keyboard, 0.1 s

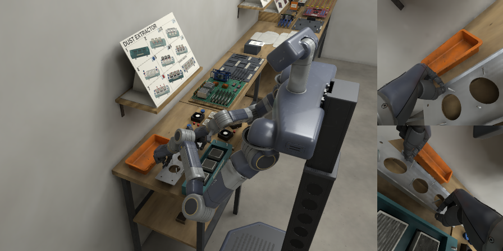R 46 1018 1194, 5 99 9, -89 1 45, 0, tips 15 40 124, 17 52 125, 7 45 63, -10 41 57, -22 41 51. L -117 1020 1084, 0 100 0, 89 0 -45, 0, tips 16 -42 124, 18 -54 125, 6 -44 65, -10 -41 57, -22 -41 52. Base. Camera 1064, -1 59 80, 100 1 0

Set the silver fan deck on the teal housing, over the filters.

R> d11 r12 s5 L> d11 r13 s6 middle 0 -1 -1
